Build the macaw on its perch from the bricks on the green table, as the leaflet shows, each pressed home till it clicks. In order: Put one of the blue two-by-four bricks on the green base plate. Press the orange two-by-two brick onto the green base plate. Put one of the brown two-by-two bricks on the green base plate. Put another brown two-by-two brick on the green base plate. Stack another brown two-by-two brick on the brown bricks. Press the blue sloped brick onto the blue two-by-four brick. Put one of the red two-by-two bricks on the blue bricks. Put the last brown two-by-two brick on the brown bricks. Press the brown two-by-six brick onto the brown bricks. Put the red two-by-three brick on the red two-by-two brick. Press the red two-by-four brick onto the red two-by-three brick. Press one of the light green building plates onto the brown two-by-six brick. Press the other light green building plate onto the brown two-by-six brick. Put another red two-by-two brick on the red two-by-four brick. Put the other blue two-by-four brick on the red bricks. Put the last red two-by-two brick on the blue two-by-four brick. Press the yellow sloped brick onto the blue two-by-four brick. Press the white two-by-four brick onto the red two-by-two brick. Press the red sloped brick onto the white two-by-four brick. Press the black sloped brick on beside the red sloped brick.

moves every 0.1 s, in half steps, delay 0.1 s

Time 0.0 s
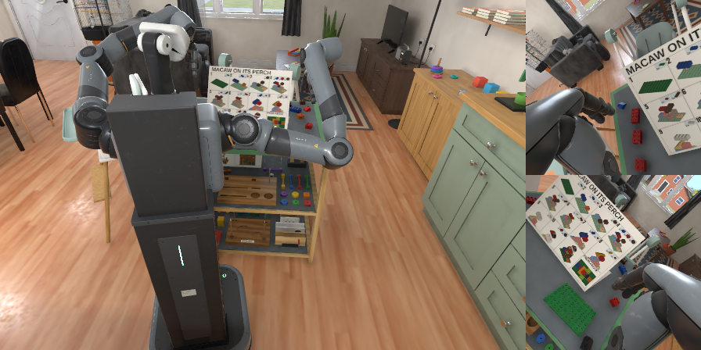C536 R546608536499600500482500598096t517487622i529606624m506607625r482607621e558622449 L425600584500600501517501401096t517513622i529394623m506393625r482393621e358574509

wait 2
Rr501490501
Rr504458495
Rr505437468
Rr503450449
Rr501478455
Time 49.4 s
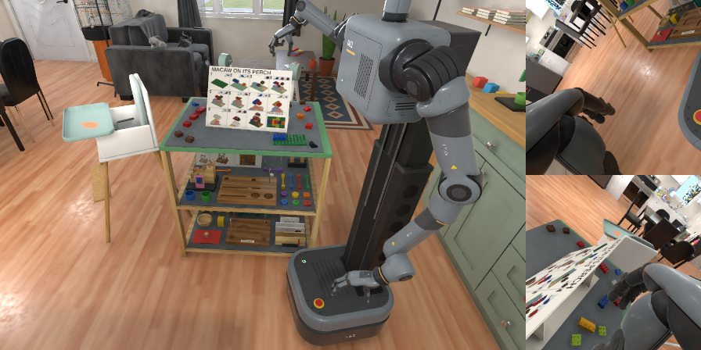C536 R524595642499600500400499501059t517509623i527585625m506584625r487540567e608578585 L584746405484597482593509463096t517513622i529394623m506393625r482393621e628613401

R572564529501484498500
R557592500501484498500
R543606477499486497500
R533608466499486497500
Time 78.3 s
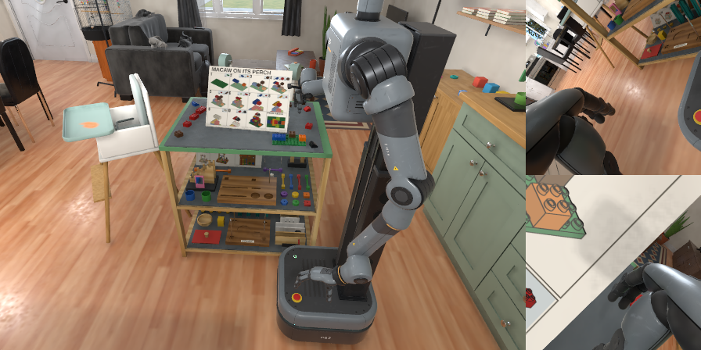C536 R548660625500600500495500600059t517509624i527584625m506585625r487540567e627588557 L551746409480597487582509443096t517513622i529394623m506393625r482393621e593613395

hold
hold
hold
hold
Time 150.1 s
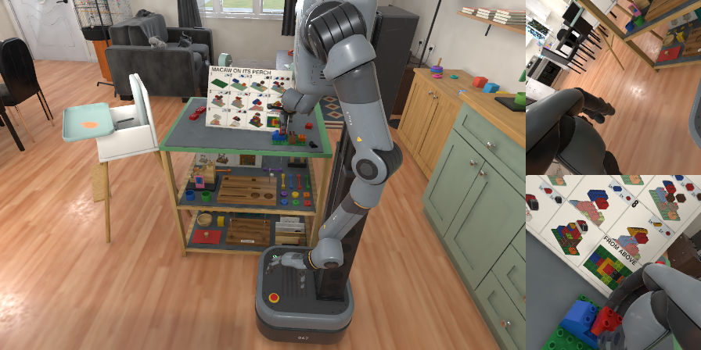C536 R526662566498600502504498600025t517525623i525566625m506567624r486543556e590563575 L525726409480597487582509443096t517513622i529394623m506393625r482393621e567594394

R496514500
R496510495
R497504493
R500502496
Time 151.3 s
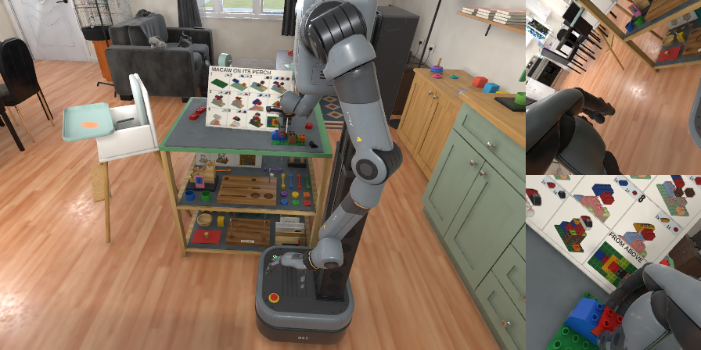C536 R525665566498600501504499600025t517524623i525566625m506566624r486543556e588565575 L525726409480597487582509443096t517513622i529394623m506393625r482393621e567594394

R502512497
R502518497
R502518497
R502516497
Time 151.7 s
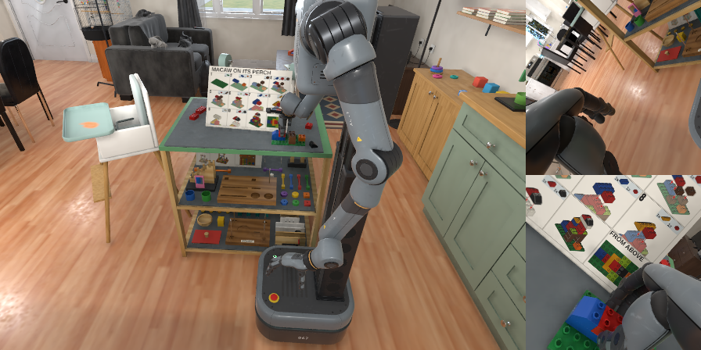C536 R525666566498600502504498600025t517525623i525567625m506566624r486543556e588566575 L525726409480597487582509443096t517513622i529394623m506393625r482393621e567593394

Rt503530490
hold
R503510499
R503502499
hold
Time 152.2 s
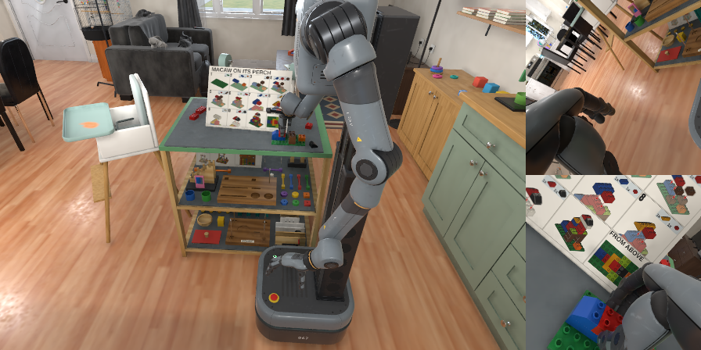C536 R525666566498600502504498600025t517525623i525567625m506567624r486543556e588566575 L525726409480597487582509443096t517513622i529394623m506393625r482393621e567594394

hold
Rt502523493i499487496m500489496
Rt501508498i500496499m500496499
Rt500499500i500501500m500501500
Rt500499500i500501500m500501500
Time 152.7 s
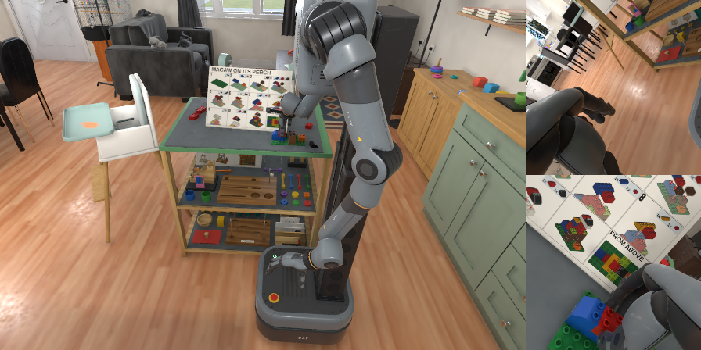C536 R525666566498600502504498600027t517524623i525567625m506567624r486543556e588566575 L525726409480597487582509443096t517513622i529394623m506393625r482393621e567593394

Rt500498500i500502500m500502500
R501502498t500498500i500502500m500502500
Rt500495500i501505500m500505500r500499502
Rt500491500i501510500m500510500r500499505
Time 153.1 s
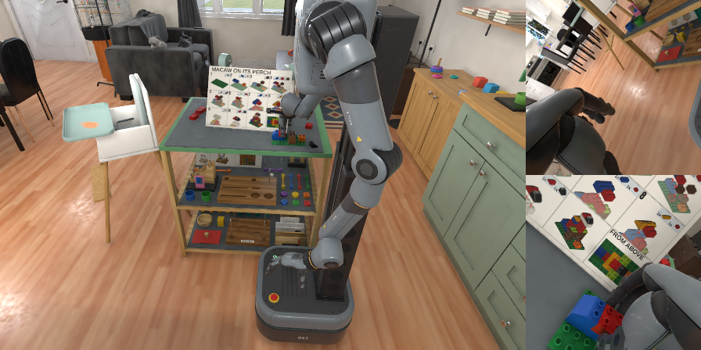C536 R526666566498600502504499600032t517521623i526570625m506570625r486543556e588566574 L525726409480597487582509443096t517513622i529394623m506393625r482393621e567594394

Rt500488500i501513500m500514500r500499505
Rr500499505
Rr500499505
Rr500499504
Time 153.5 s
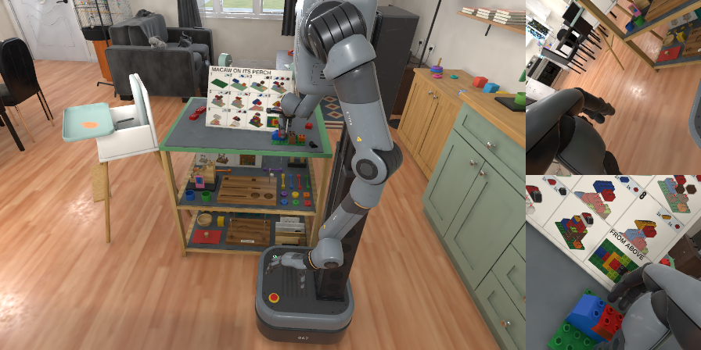C536 R526666566498600502504499600057t517510623i527583625m506584625r487541563e588566574 L525726409480597487582509443096t517513622i529394623m506393625r482393621e567593394

Rr500499503
hold
R500498500
R500486500
R498472499
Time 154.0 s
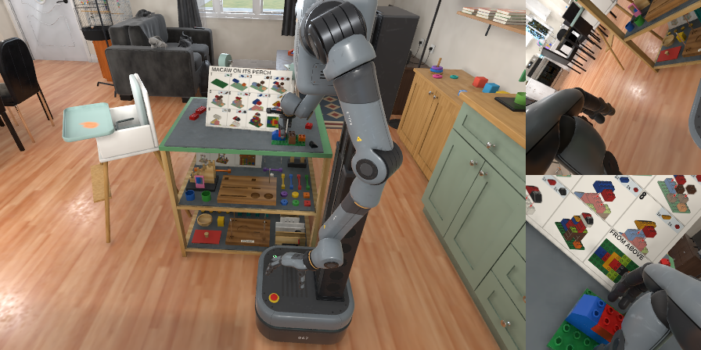C536 R526666566498600502504499600059t517508623i527584625m506585625r487540566e588566574 L525726409480597487582509443096t517513622i529394623m506393625r482393621e567593394

R485456493500496500500e499482513
R468446487500488500500e490484520
R439448481501476498500e476500523
R415458473501464498500e459516524
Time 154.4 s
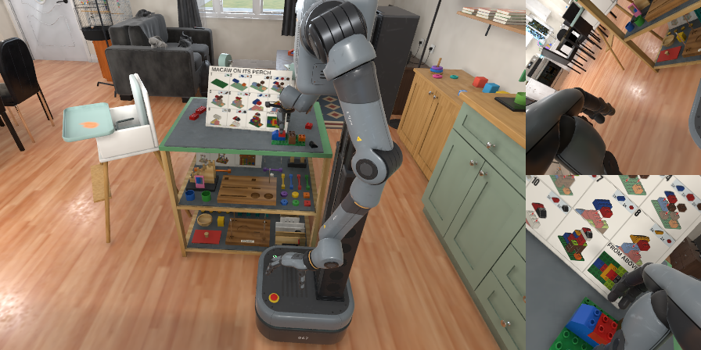C536 R522658564498600501500499600059t517508623i527584625m506585625r487540566e588562577 L525726409480597487582509443096t517513622i529394623m506393625r482393621e567593394

R407468468500456500500e449520525
R405478467500452500500e445520524
R408486466498450499500e442518525
R410492467498446499500e439512526
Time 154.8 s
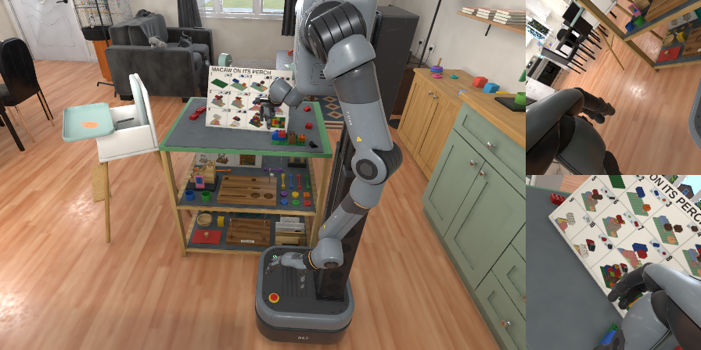C536 R504650558498600502470498595059t517508623i527584625m506585625r487540566e578566582 L525726409480597487582509443096t517513622i529394623m506393625r482393621e567593394

R411496468500444500500e440508524
R410498470500446500500e440506521
R410500470498446499500e440502521
R411500468498444499500e438500520
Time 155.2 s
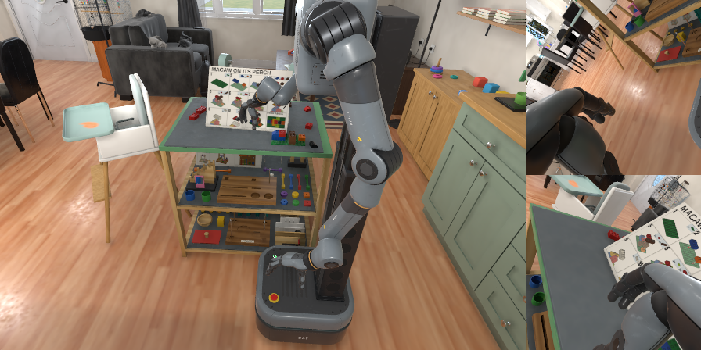C536 R484649551499600501435498576059t517508623i527584625m506585625r487540566e565569587 L525726409480597487582509443096t517513622i529394623m506393625r482393621e567593394

R411498468498444499500e437498517
R410500467498446499500e435500513
R407504468500448500500e431504509
R405508467499450502500e428508502
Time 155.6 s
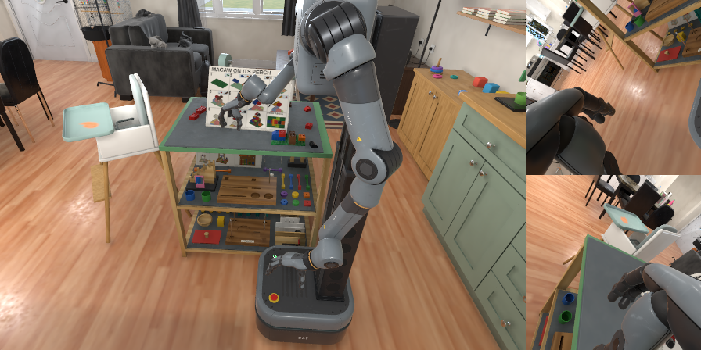C536 R465649544500600501410500543059t517508623i527584625m506585625r487540566e551570590 L525726409480597487582509443096t517513622i529394623m506393625r482393621e567593394

R407514468497456501500
R411520468498464499500
R425522472498474499500
R440522479498484499500
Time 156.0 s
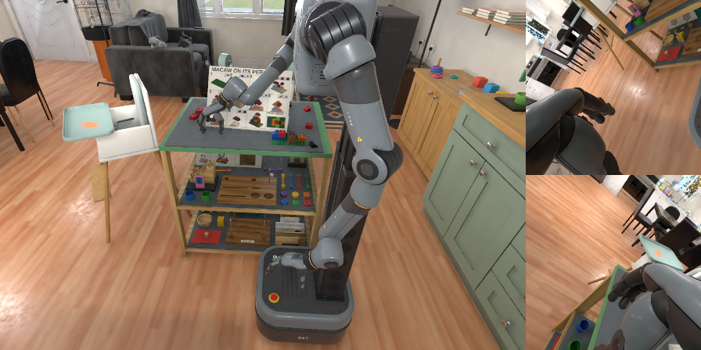C536 R445652538500600501401500512059t517508623i527584625m506585625r487540566e535573589 L525726409480597487582509443096t517513622i529394623m506393625r482393621e567594394

R457516485
R476510490499498502500
R490504496
R498502499
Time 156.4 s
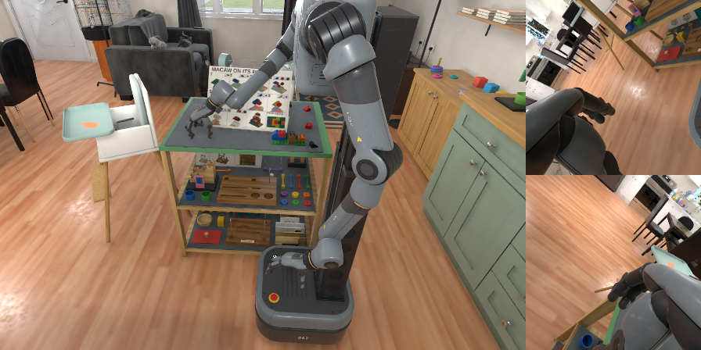C536 R435656534500600500400500504059t517508623i527584625m506585625r487540566e527576585 L525726409480597487582509443096t517513622i529394623m506393625r482393621e567594394

hold
hold
R500498500
R500490500e496486502 L500490500e497490501
R500476500e497470501 L500474500e497474501
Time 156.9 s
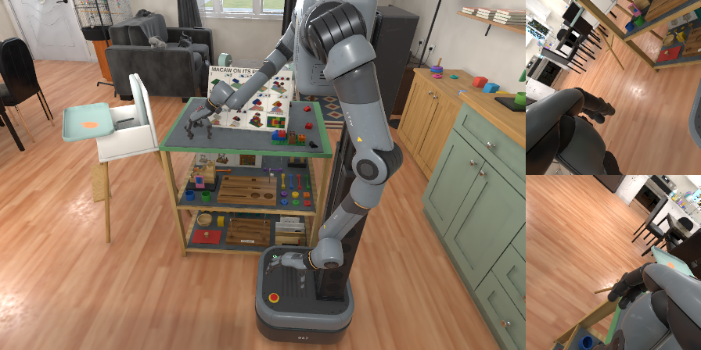C536 R435656534500600500400500504059t517508623i527584625m506585625r487540566e527577585 L525726409480597487582509443096t517513622i529394623m506393625r482393621e567594394

R500458500e497458501 L500458500e502460501
R500450500e501454503 L500450500e509452496
R500446500e501454503 L500448500e513450494
R500456500e500458500 L501456498e504456498
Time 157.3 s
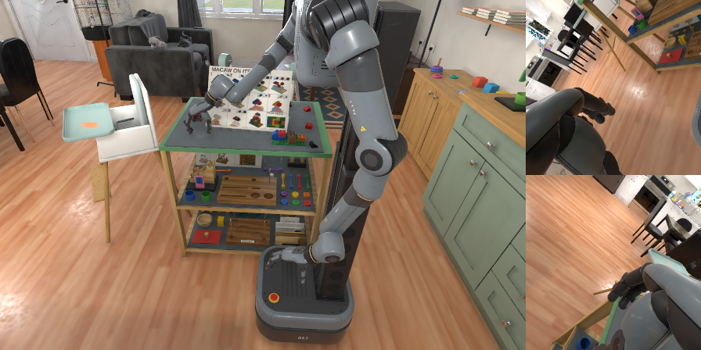C536 R435648534500600500400500504059t517508623i527584625m506585625r487540566e526568585 L525718409480597487582509443096t517513622i529394623m506393625r482393621e568586394

R500460500e500460500 L501460498e500460500
R500466500e499462497 L500466500e493464503
R500480500e499472494 L500480500e484476507
hold
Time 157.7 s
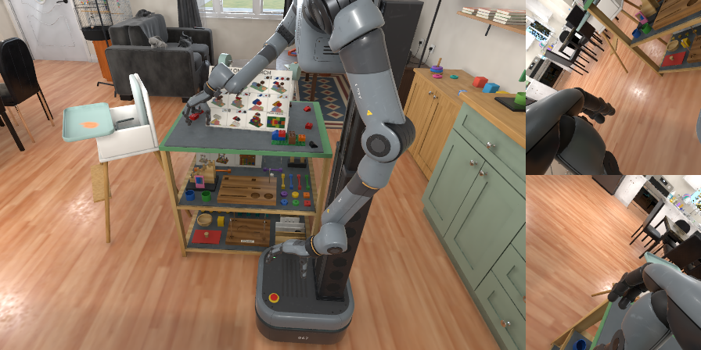C536 R435639534500600500400500504059t517508623i527584625m506585625r487540566e526560585 L525709409480597487582509443096t517513622i529394623m506393625r482393621e569577394

hold
hold
hold
hold
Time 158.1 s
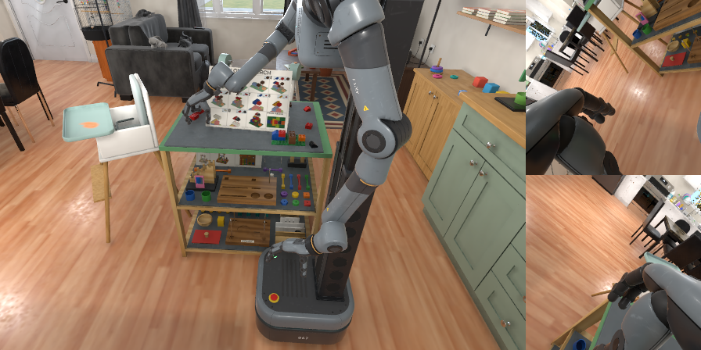C536 R435638534500600500400500504059t517508623i527584625m506585625r487540566e526558585 L525708409480597487582509443096t517513622i529394623m506393625r482393621e567576394

B495500500
B482500500
B466500499
B455500499
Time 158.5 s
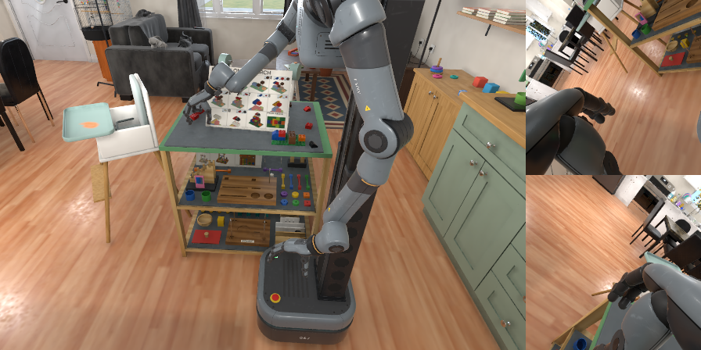C536 R437639534500600500400500504059t517508623i527584625m506585625r487540566e529558585 L527708409481597486582508443096t517513622i529394623m506393625r482393621e570576394

B450500499
B454500499
B464500499
B481500499
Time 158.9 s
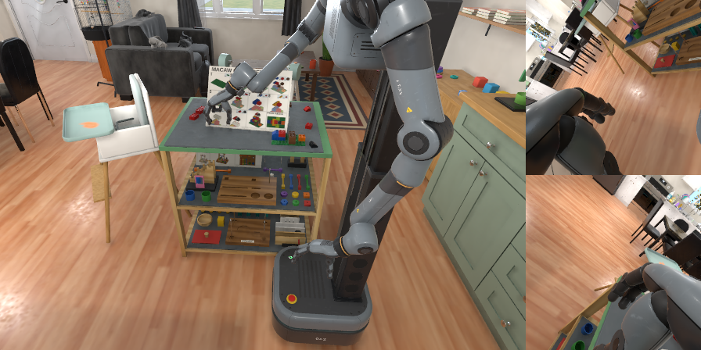C536 R459637533499600500400499504059t517508623i527584625m506585625r487540566e549558584 L549708408480597487582509443096t517513622i529394623m506393625r482393621e590576393

B495500502
B498500508
B494500516
B490500523
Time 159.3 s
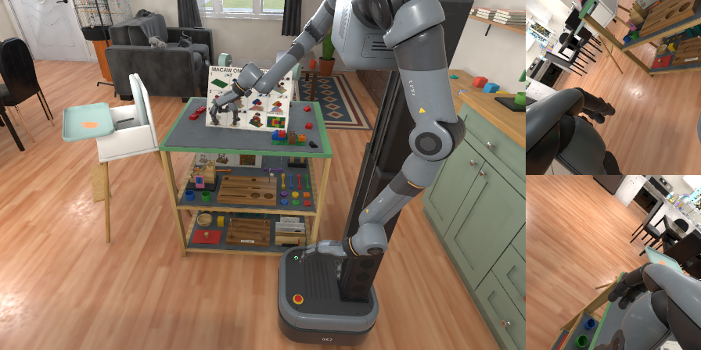C536 R462638532500600500400500504059t517508623i527584625m506585625r487540566e554558583 L553708407480597486582509443096t517513622i529394623m506393625r482393621e595576393

B486500530
R508494498 B482499536
B479499543
B477499548
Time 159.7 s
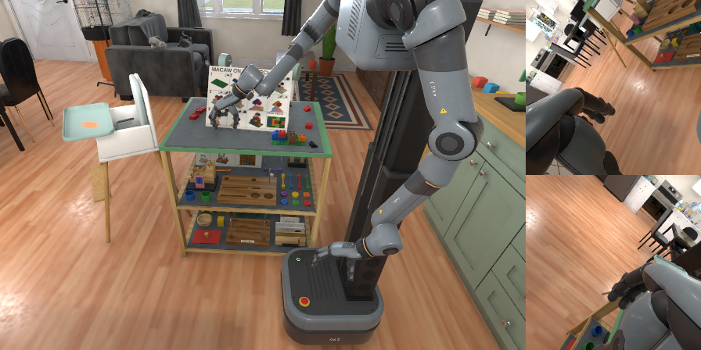C536 R464638522500600500400500495059t517508623i527584625m506585625r487540566e550558581 L565708405481597485587509451096t517513622i529394623m506393625r482393621e608576394

R497502498 B475499553
L503500499 B471498559
B469498564
B467498567
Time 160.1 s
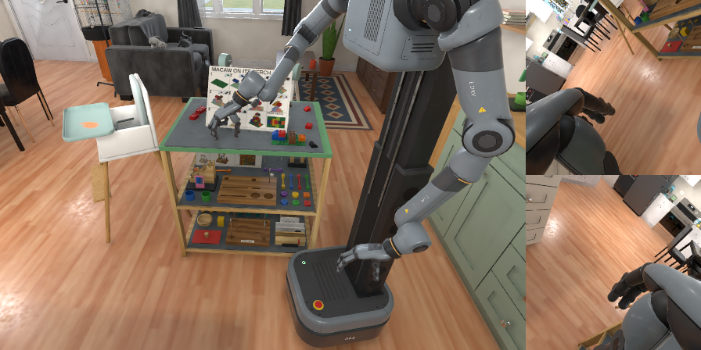C536 R468638502500600500402500479059t517508623i527584625m506585625r487540566e544558574 L586708403484597482593509465096t517513622i529394623m506393625r482393621e631576399

B465498571
B463497576
R499500502 B462497579
B461497580
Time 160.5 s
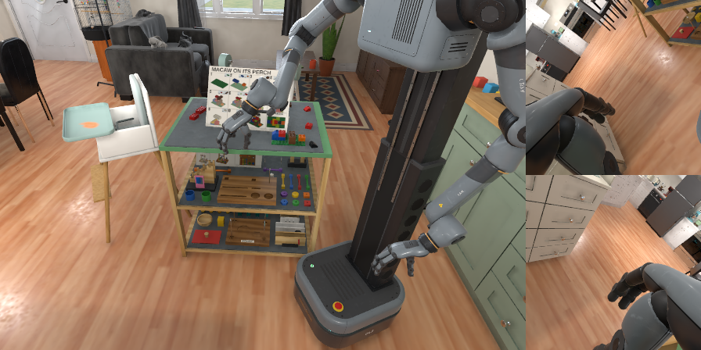C536 R479638477500600500409500459059t517508623i527584625m506585625r487540566e538558564 L616708406488597479599509486096t517513622i529394623m506393625r482393621e660576412

B459497582
B459497584
B459497584
B459496584
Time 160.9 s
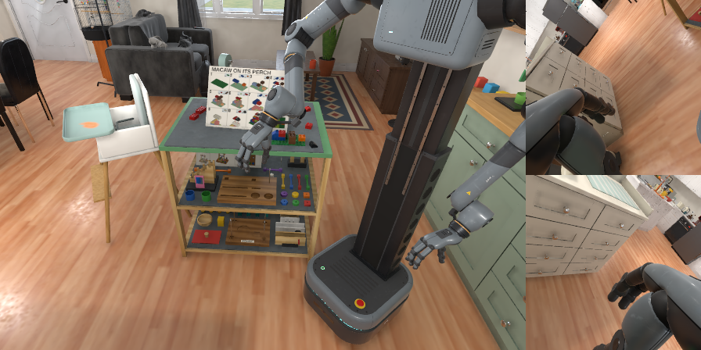C536 R499638452500600500422500438059t517508623i527584625m506585625r487540566e534558551 L648708417494597477599509510096t517513622i529394623m506393625r482393621e690576434

B459496584
B460496582
B461497579
B462497577
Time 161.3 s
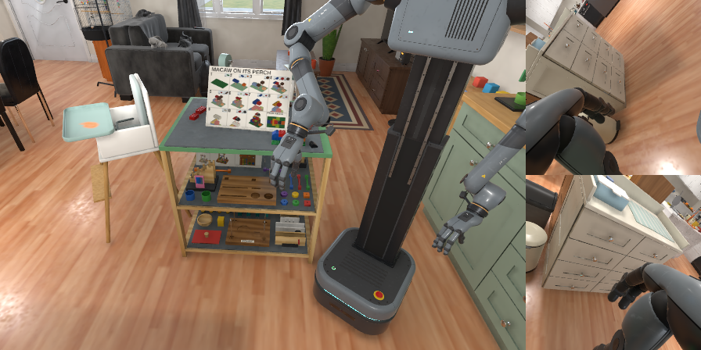C536 R524638433500600500440500420059t517508623i527584625m506585625r487540566e533558537 L678708437500597476593509536096t517513622i529394623m506393625r482393621e714576463

B463497575
B465497573
B467497568
B469497563
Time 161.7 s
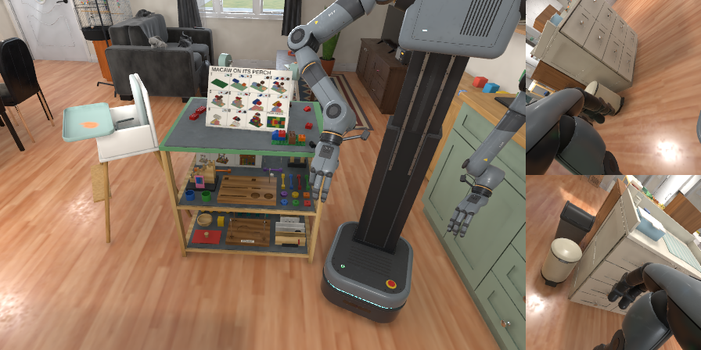C536 R550638421500600500460500408059t517508623i527584625m506585625r487540566e535558525 L699708460505597477582509556096t517513622i529394623m506393625r482393621e728576494

B471498557
B473498551
R497500501 B476498547
B479498544
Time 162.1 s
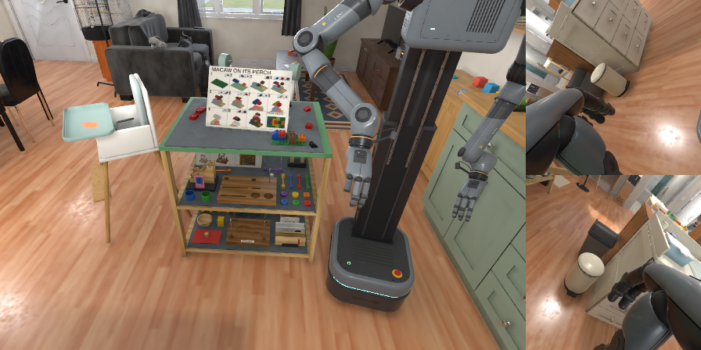C536 R573638417500600500477500403059t517508623i527584625m506585625r487540566e539558516 L712708482509597478571509570096t517513622i529394623m506393625r482393621e734576521

B483498536
B486499529
B489499522
R498502499 B492499517
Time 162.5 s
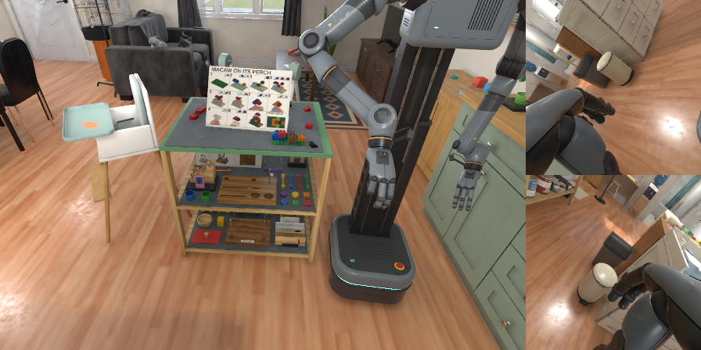C536 R587638416500600500488500401059t517508623i527584625m506585625r487540566e542558511 L718708497512597479563509577096t517513622i529394623m506393625r482393621e735576537

R497500501 L498500499 B496499511
hold
L499500497
R499502497
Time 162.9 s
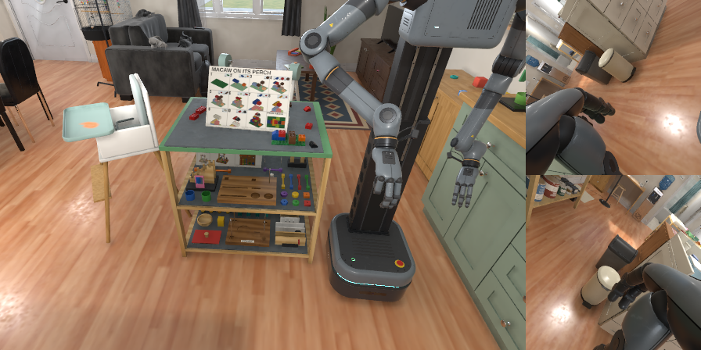C536 R590638417500600500491500400059t517508623i527584625m506585625r487540566e543558510 L719708501513597479560509579096t517513622i529394623m506393625r482393621e735576542

hold
hold
hold
hold
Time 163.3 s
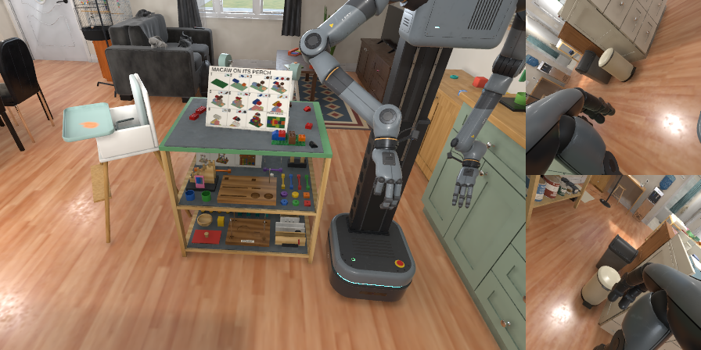C536 R590638416500600500492500400059t517508623i527584625m506585625r487540566e543558510 L719708500513597480560509579096t517513622i529394623m506393625r482393621e735576542

hold
hold
B498500500
B492500501
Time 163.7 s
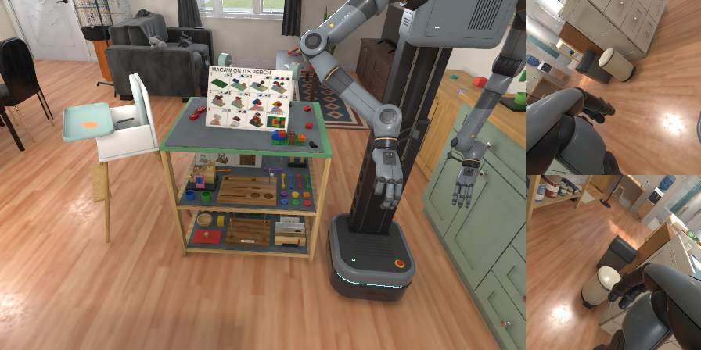C536 R590638416500600500492500400059t517508623i527584625m506585625r487540566e543558509 L719708501513597480560509579096t517513622i529394623m506393625r482393621e735576542

B482500501
B471500499
B461501495
B453501495
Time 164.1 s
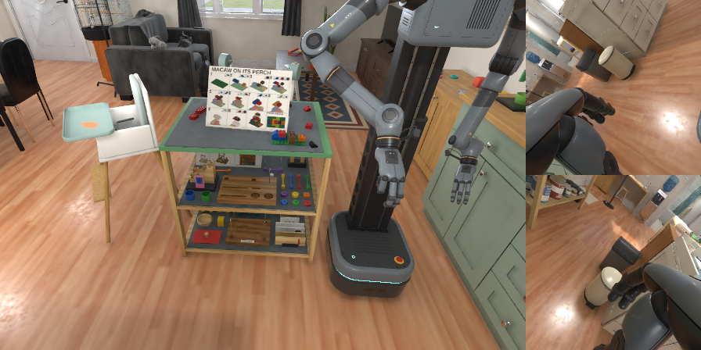C536 R593638421500600500494500400059t517508623i527584625m506585625r487540566e544558514 L720708508513597480558508581096t517513622i529394623m506393625r482393621e736576551

B445501498
B439501501
B435501502
B432501503
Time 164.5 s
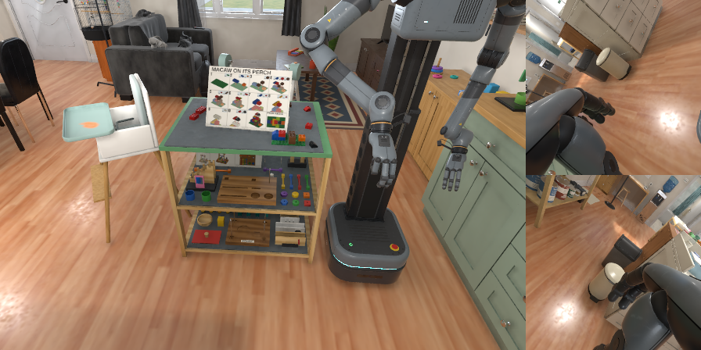C536 R595638444500600500494500400059t517508623i527584625m506585625r487540566e546558536 L722708532513597480558509581096t517513622i529394623m506393625r482393621e737576574

B432501504
B434501505
B437501507
B442501507
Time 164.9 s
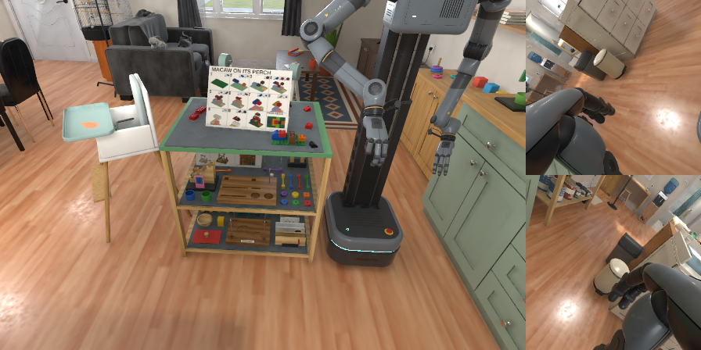C536 R599638473500600500495500400059t517508623i527584625m506585625r487540566e548558564 L724708562513597480557509582096t517513622i529394623m506393625r482393621e739576604

B448501507
B456501506
B466501506
B476501504
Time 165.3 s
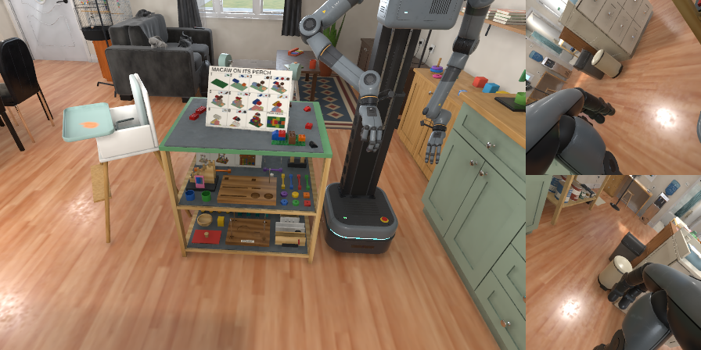C536 R601638495500600499497499400059t517508623i527584625m506585625r487540566e549558585 L725708586514597480556509582096t517513622i529394623m506393625r482393621e740576628

B486501503
hold
hold
hold
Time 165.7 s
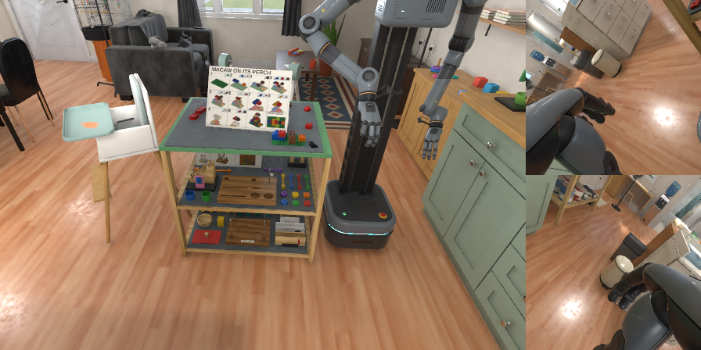C536 R602638501500600499498499400059t517508623i527584625m506585625r487540566e550558591 L726708593514597480555509583096t517513622i529394623m506393625r482393621e740576635

hold
hold
hold
hold
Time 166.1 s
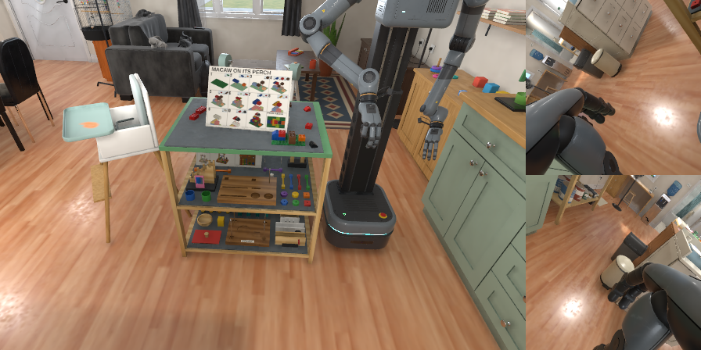C536 R603638501500600500498500400059t517508623i527584625m506585625r487540566e550558591 L726708593514597480555509583096t517513622i529394623m506393625r482393621e740576635

hold
B500500500
Re492486486
R502500501e486470470
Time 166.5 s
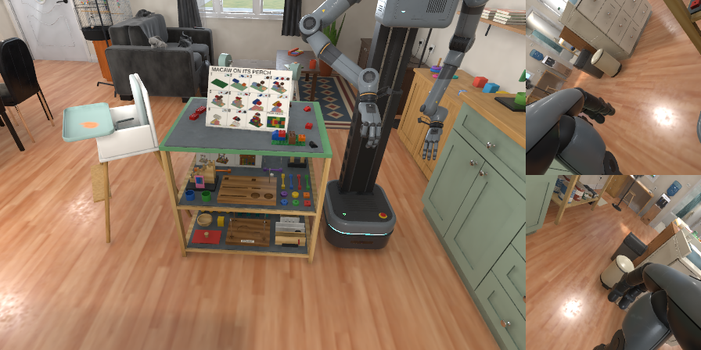C536 R603638501500600500498500400059t517508623i527584625m506585625r487540566e550558591 L726708593514597480555509583096t517513622i529394623m506393625r482393621e740576635

Re485462464
Re486460463
R501500498e488464466
Re494478480
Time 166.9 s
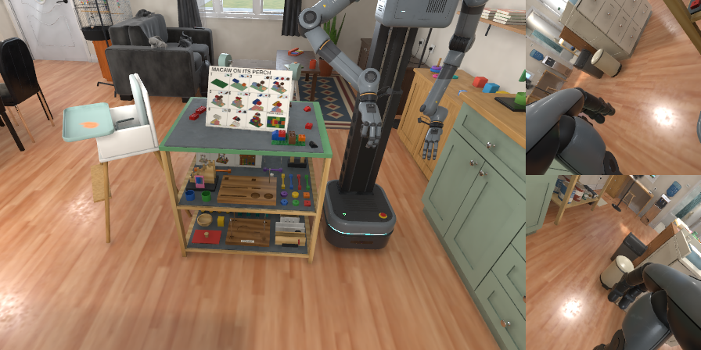C536 R602638501500600500498500400059t517508623i527584625m506585625r487540566e547551584 L726708593514597480555509583096t517513622i529394623m506393625r482393621e740576635

hold
hold
hold
hold
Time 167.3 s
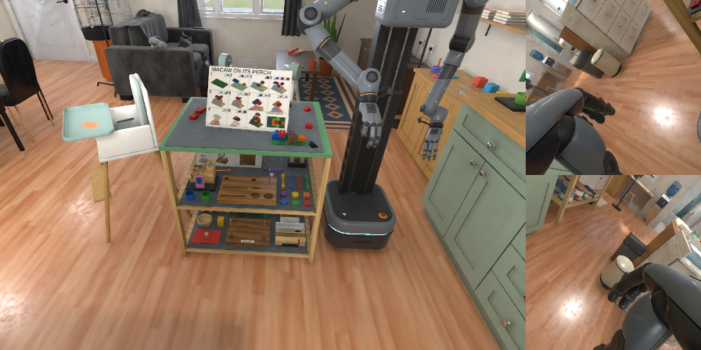C536 R603638501500600500497500400059t517508623i527584625m506585625r487540566e546548582 L726708593514597480555509583096t517513622i529394623m506393625r482393621e740576635

R500490504500496500500
R499474513500492500500
R498452525500486500500
R499432535500480500500
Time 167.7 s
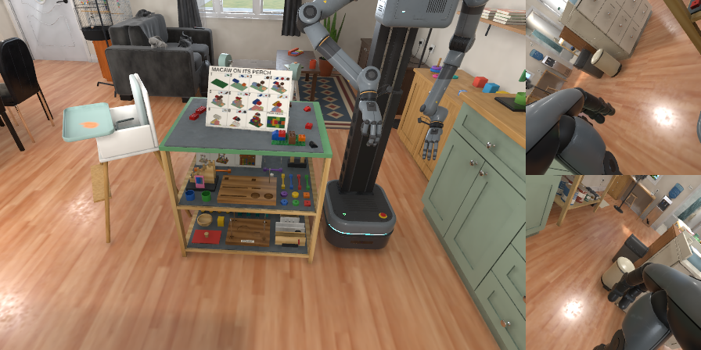C536 R603635502500600500500500400059t517508623i527584625m506585625r487540566e545546582 L726708593514597480555509583096t517513622i529394623m506393625r482393621e740576635

R498414544500474500500
R496406552500468500500e462398526
R493408557500462500500
R487416563502460501500
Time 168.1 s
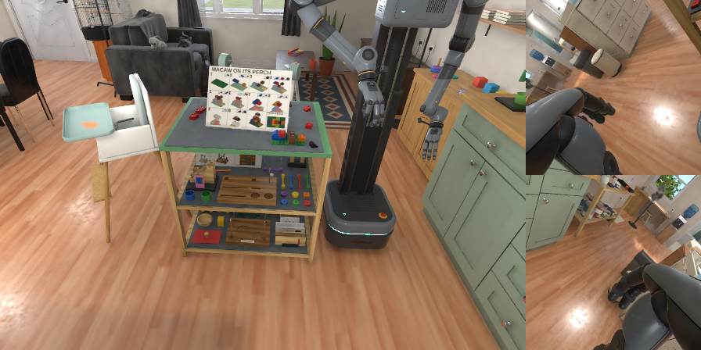C536 R602618511500600499519499402059t517509623i527584625m506585625r487540566e537529588 L726708593514597480555509583096t517513622i529394623m506393625r482393621e740576635

R477428571502458501500
R466440578503456499500
R455458583503454499500
R450470584500452500500
